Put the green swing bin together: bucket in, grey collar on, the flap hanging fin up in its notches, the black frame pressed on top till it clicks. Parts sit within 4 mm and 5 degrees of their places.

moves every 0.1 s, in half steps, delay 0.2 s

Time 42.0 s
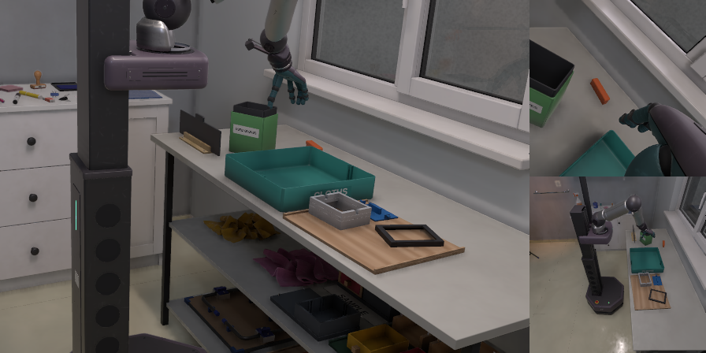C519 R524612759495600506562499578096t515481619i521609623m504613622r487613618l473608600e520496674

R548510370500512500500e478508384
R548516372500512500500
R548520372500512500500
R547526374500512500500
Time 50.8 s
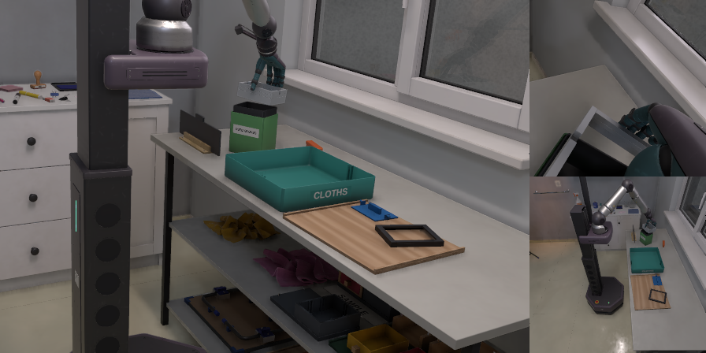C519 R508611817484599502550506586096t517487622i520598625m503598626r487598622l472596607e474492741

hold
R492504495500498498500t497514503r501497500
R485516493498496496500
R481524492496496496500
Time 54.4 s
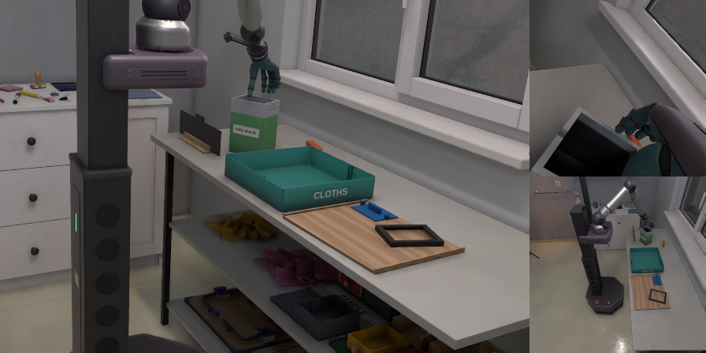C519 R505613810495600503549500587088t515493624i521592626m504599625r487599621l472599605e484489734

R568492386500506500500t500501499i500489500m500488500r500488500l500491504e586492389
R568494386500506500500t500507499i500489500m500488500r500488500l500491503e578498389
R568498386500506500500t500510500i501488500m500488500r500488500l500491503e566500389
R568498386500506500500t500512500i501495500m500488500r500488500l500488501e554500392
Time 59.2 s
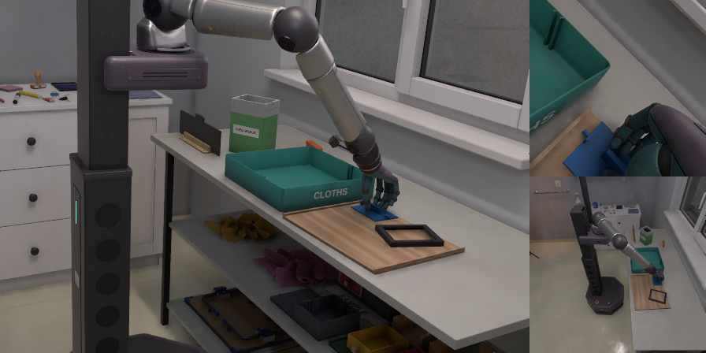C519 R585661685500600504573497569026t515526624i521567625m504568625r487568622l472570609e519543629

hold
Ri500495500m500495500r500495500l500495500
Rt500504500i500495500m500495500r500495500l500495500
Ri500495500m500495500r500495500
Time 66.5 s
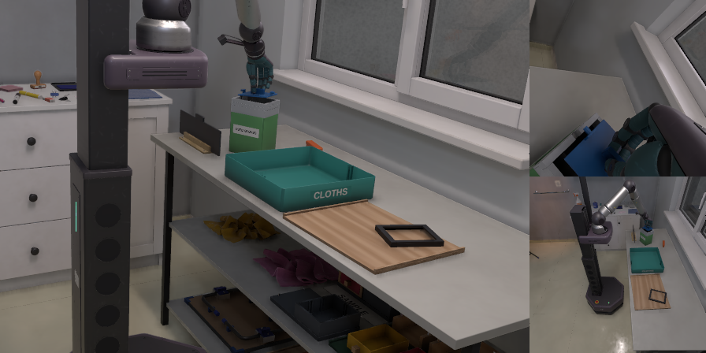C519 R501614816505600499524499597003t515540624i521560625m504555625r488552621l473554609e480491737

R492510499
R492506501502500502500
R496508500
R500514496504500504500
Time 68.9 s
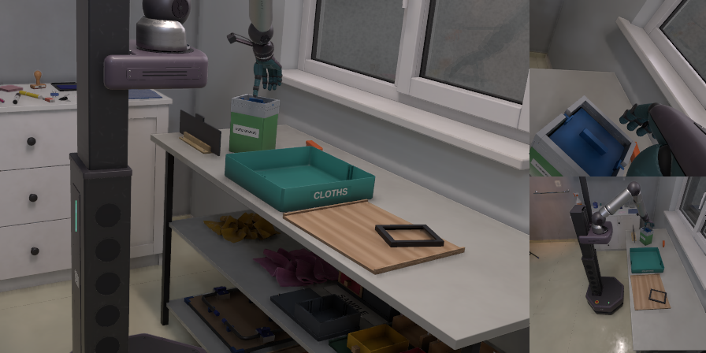C519 R508611803497600505534496594096t515486621i521611620m504610622r488609619l471607600e497490723

R565506383500546502500
R562508387500546502500
R560510389500546500500
R558512393500546500500
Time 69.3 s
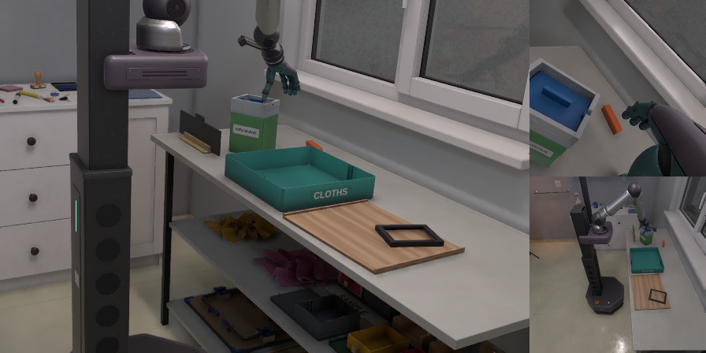C519 R520612783498600506558496581096t515478617i521616618m504616619r487617616l472611598e504487710

R558514395502546500500
R557516397502546500500e522506452
R557516399500546500500e522508456
R555516401500546500500e518508461
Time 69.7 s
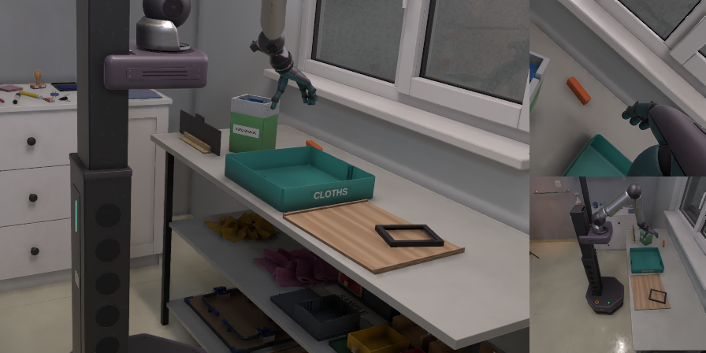C519 R530614765500600508579496562096t515478617i521616618m504616619r487617615l472611598e508486701

R553516400500546500500e515508465
R553518402500546500500e517512467
R553516402500546500500e515510469
R553518404502546500500
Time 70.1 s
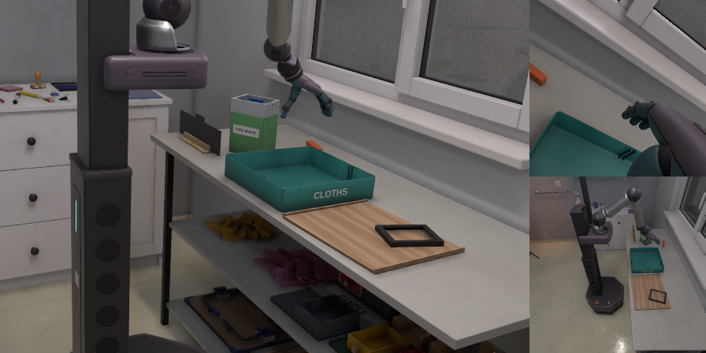C519 R540617748501600508593496537096t515478617i521616618m504616619r487617615l472611598e512488693

R553518404502546500500
R553520406500546500500
R553518406500546500500
R551520406500546500500
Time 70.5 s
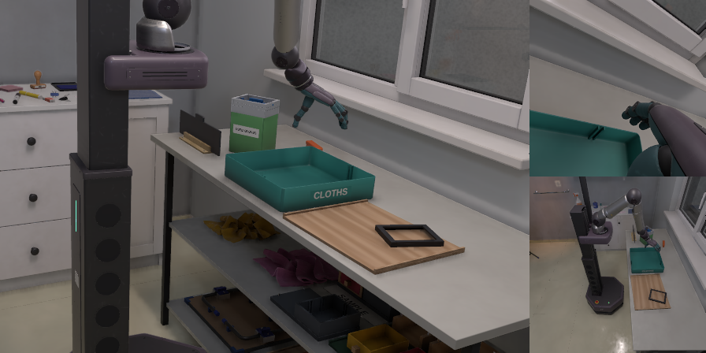C519 R550621732503600508599496510096t515478617i521616618m504616619r487617615l472611597e515490687

R551522406500546500500
R553522406500546500500e518524476
R553522406500546498500
R553522406500546498500
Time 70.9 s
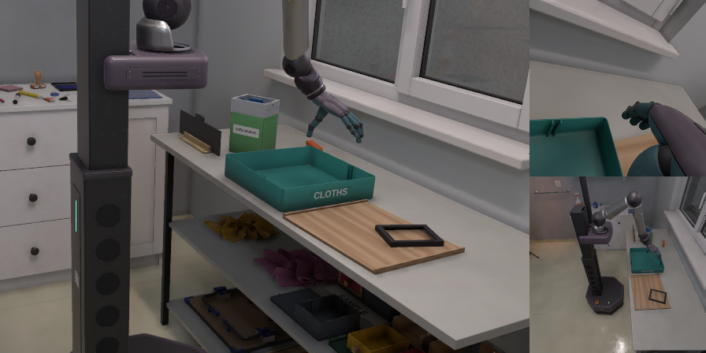C519 R560625715505600507598496482096t515478617i521616618m504616619r487617615l472611597e517492684

R553524406502546500500
R553524406502546500500
R553526402500546500500
R553526402500546500500e518536474
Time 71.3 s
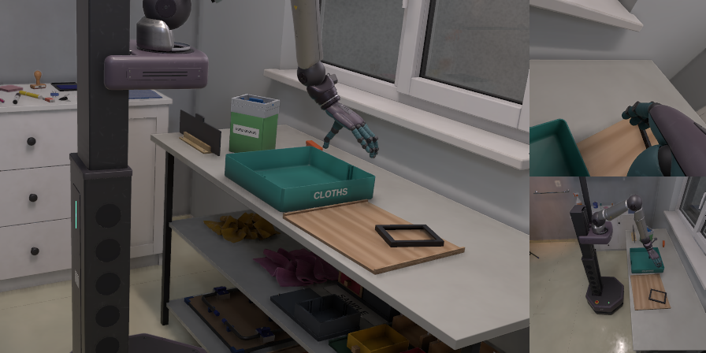C519 R569629699507600506589497455096t515478617i521616618m504616619r487617615l472612597e520496679

R553528402500546500500e521542468
R555530401502546500500
R557532401500546500500
R557534399500546500500
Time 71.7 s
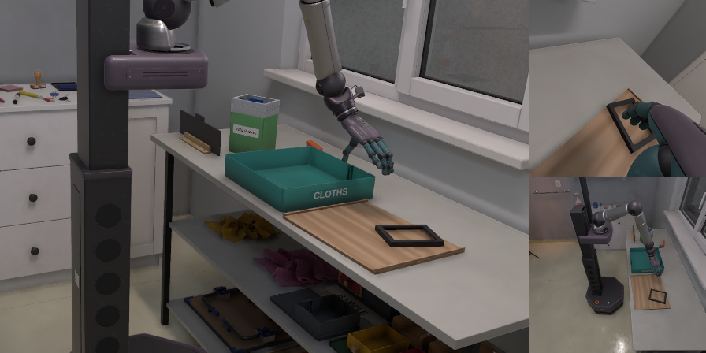C519 R579634682508600505574497432096t515478617i521616618m504616619r487617615l472612597e523502675

R557536397500546500500
R560540395502546498500
R560544393500546498500
R557548397500544500500
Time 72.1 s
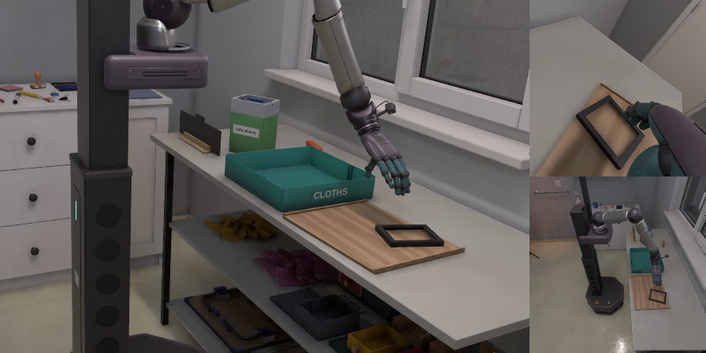C519 R590640665509600503552498414096t515478617i521616618m504616619r487617615l472612597e527512668

R550552408500538500500
R538552429500530500500
R525546450500524498500
R512530475
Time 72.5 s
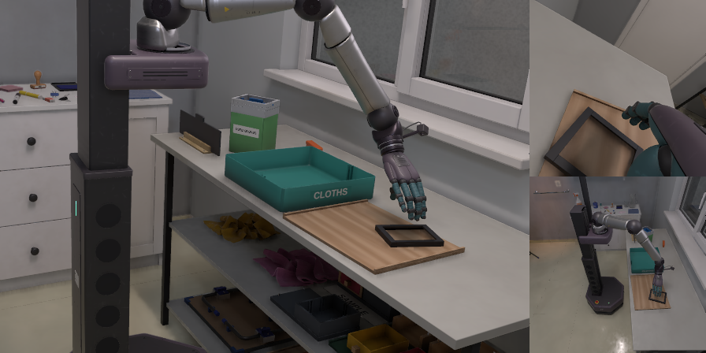C519 R600649647509600501528498404096t515478617i521616618m504616619r487617615l472612597e530528660

hold
R500502498
hold
R498498500500500500500
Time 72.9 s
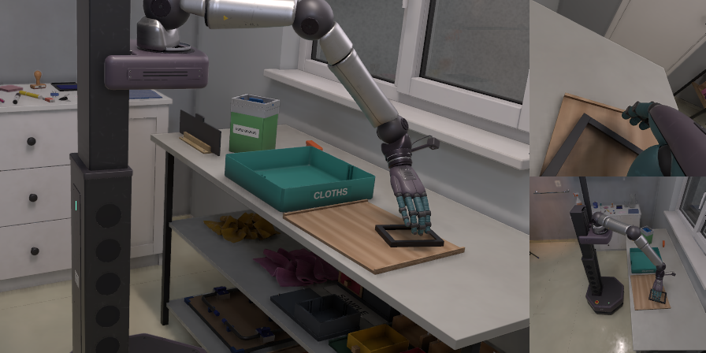C519 R603654642510600501520498402096t515478617i521616618m504616619r487617615l472612597e530539659

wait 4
R498498502
R498496504
hold
hold
hold
R496518500
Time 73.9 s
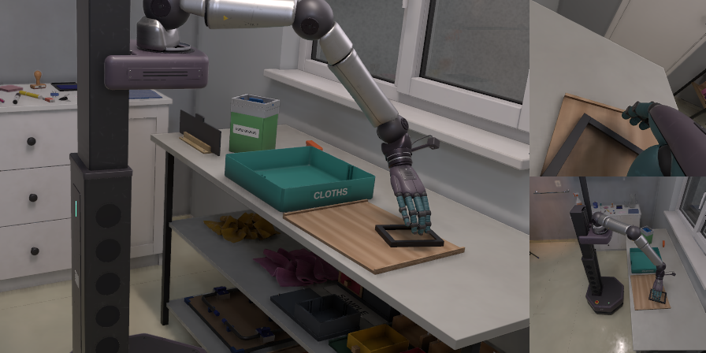C519 R603654643510600500520498402096t515478617i521616618m504616619r487617615l472612596e530539659

R496534500
R494544497
R496538498
R496524498
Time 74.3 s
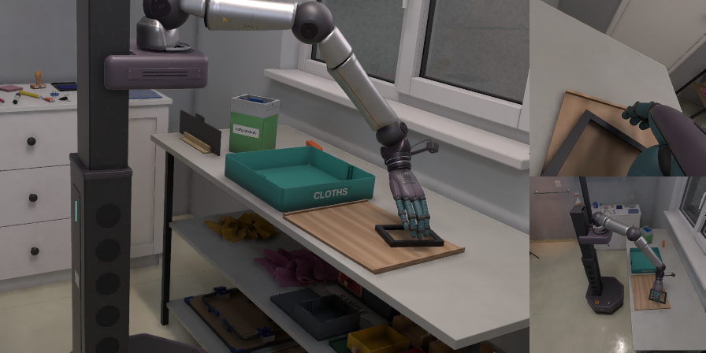C519 R603658643510600501520499402096t515478617i521616618m504616619r487617615l472612596e530541659

hold
R498502502
Rt500505503i500494504m500494504r500495504l500491506
Rt500511506i500488507m500488506r500489506l500489507
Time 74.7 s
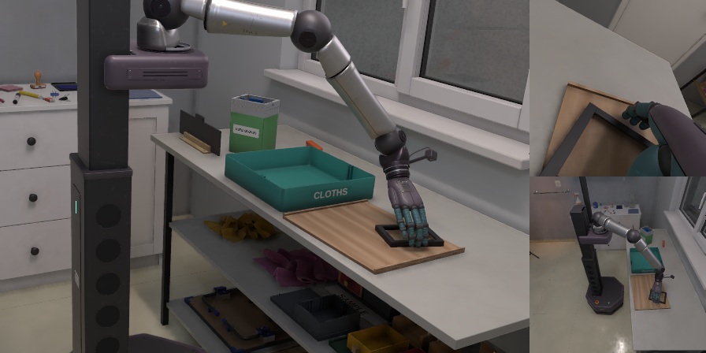C519 R603662642510600500520499402096t515478617i521616618m504616619r487617615l472612596e530546660

R498498500t500511506i500487507m500488506r500488505
Rt500510505i500487504m500488503r500487503l500495503
Rt500503501i500499501m500502500r500495501l499502499
Rt500509503i500499501m500503499
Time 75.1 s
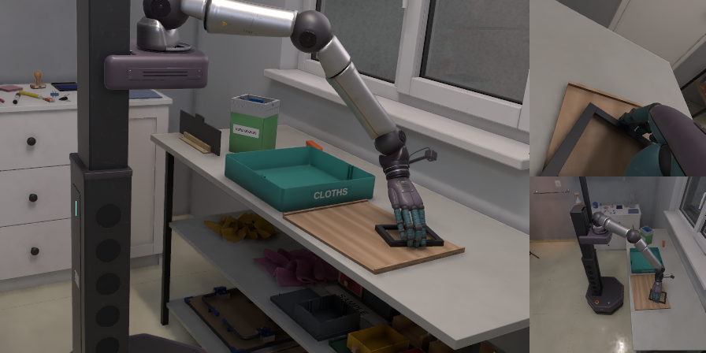C519 R603662642510600500520498402096t515485622i521607624m504606625r487606621l473599605e530546660

Rt500516504i500498500m500503499
Rt500518504i500495501m500498500
Rt500516504i500493502m500496501l500501499
Ri499492503r500496501
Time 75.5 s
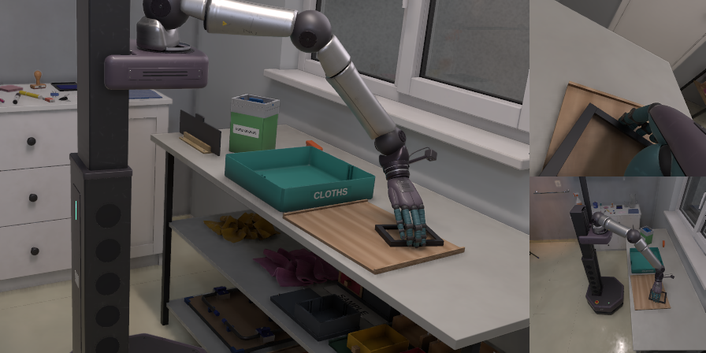C519 R603662643510600500521498402096t515486622i521607623m504607624r487606621l472600605e530546660

Rt499513503
hold
Ri500491503
hold
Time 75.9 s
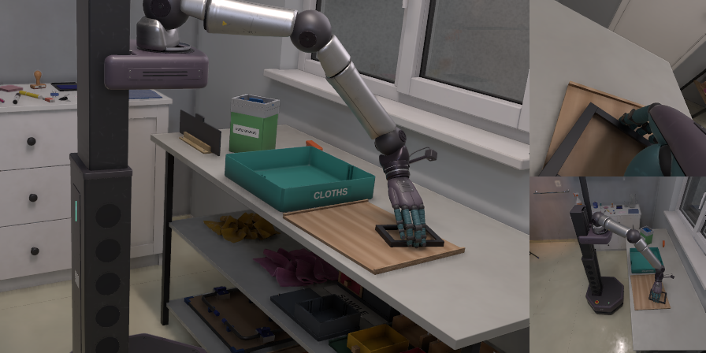C519 R603662642510600500520498402096t515487622i521607624m504607625r487606621l473597606e530546660

R498498502
R494484503
R486464505
R471440515500492500500t498514503r501496501
R451424528500482500500
R432418544502472500500
